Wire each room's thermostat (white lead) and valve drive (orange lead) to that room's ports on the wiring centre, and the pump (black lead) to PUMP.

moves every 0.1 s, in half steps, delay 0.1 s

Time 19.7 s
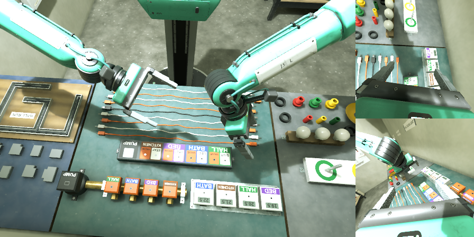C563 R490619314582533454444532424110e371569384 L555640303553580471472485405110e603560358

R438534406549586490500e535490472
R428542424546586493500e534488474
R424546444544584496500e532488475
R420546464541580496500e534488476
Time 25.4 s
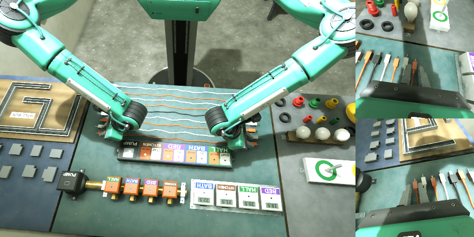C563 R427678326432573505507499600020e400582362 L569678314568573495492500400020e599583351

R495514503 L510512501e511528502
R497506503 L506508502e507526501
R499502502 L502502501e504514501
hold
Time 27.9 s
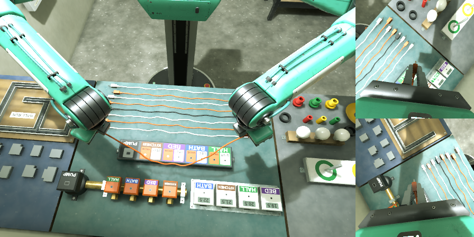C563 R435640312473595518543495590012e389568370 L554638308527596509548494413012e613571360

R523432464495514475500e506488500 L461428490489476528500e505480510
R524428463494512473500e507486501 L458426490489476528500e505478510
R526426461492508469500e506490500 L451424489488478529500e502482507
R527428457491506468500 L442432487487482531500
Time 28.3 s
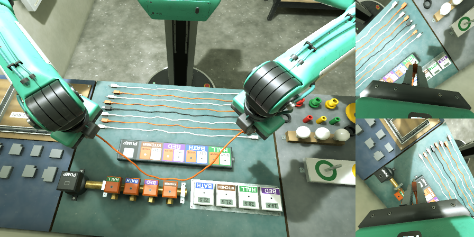C563 R440627304491598516549490587012e389566371 L547624306508600505562499422012e614567362

R531434453488506468500 L432444486482484530500
R539448446484504467500 L424462487478486528500
R543466445481502467500 L421478487476488527500
R543482445478502468500 L423490488476488527500e492504493
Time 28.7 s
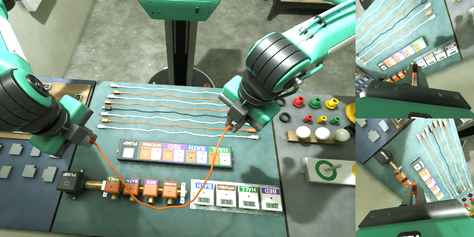C563 R447615293515599506549487586012e390565370 L532615303488599491570502429012e614566362

R542490446478500468500 L427496489475490526500
R539494449477500469500 L431502493472492523500
R539498452474502469500e497530495 L437514493470490522500
R535506456474502469500e491534498 L453530496472490520500
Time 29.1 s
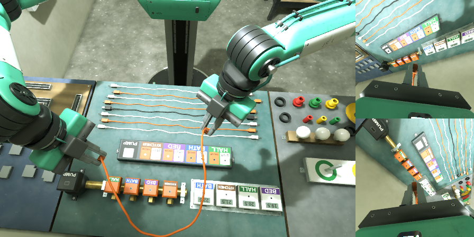C563 R456613281537592491547490588012e391571368 L517614300472591471575502434012e613567361

R530514462475502471500 L470546501472490520500
R525534471475504471500 L486560504472490520500
R517552483475504471500 L496568505472490520500
R507576492477504475500 L499584507474490517500e526562504
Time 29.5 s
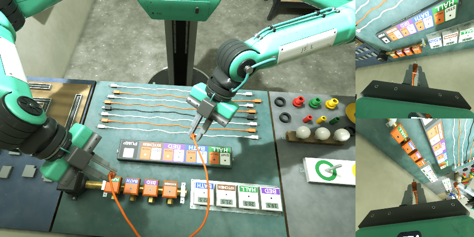C563 R462618274555579474547496588012e387579369 L511625299463578451580500440012e616573362

R500592500482504479500 L499594507480492514500e514572499
R497602503489502488500 L502604504488494508500e504576495
R500602503e500560503 L502604501495498503500e497570492
R502590501498500499500e508546497 L502594501e490560494
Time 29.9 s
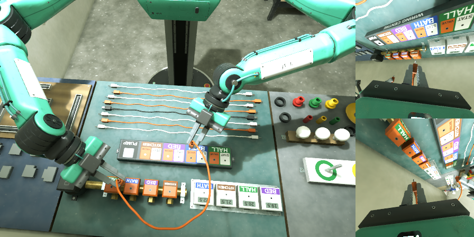C563 R462638273564568465549500587012e379595373 L511646300459568439583500444012e620588362

R502574501 L502578501e491550495
R499558504 L502560504e494540498
R500538506 L502540501e496530499
R500520503 L502522501e494514498
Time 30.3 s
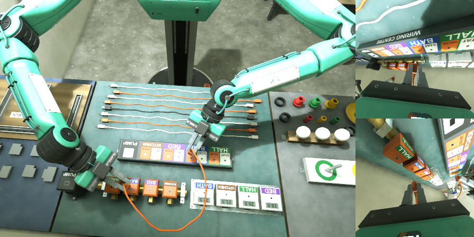C563 R462654273564568464549500587012e380603373 L511663300459568439583500444012e619600361

R500512503 L500510503
L499502502
R500500503
L500500503
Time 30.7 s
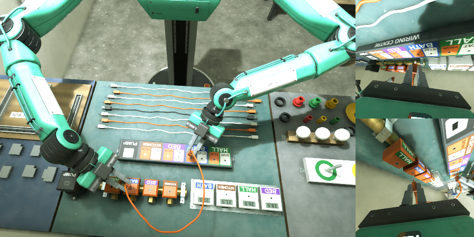C563 R462656273564568464549500587012e381605373 L511664300459568439583500444012e619601361

hold
hold
hold
hold
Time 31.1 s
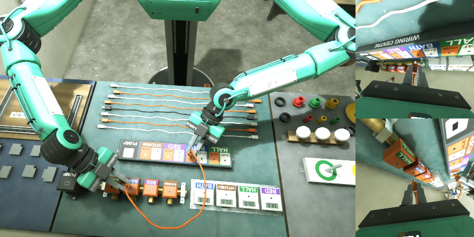C563 R462656273564568464549500587012e381605373 L511664300459568439583500444012e619601361

R500504503 L506506500499500502500
R500512503 L508514497499500504500
R500516503 L507518498
R500516503 L503516500499500502500
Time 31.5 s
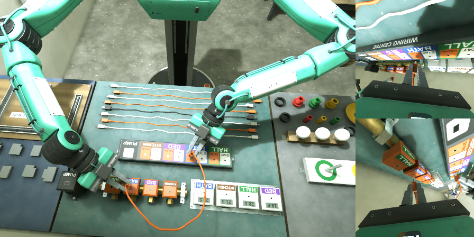C563 R462658273564568464549500587012e381605373 L512667299458567439583501444012e619602362

R499516502 L500516503
R499514502 L500514503
R500512503 L502514501
R500514503 L500516503
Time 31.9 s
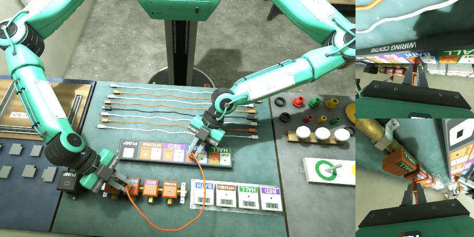C563 R462661273564568464549500587012e381608373 L512670299458567439583501444012e619605362

R500520503 L500520503
R500526503502500501500 L499524502
R500530503 L499528502
R502534501 L500528500
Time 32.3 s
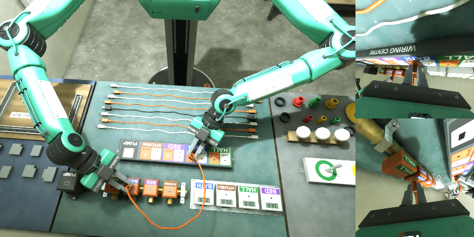C563 R461662273565567463549501587012e381610373 L512672299457566438583500444012e619608363

R502532501 L502528501
hold
R500520503 L502522501
R500512503 L500514503e491490492
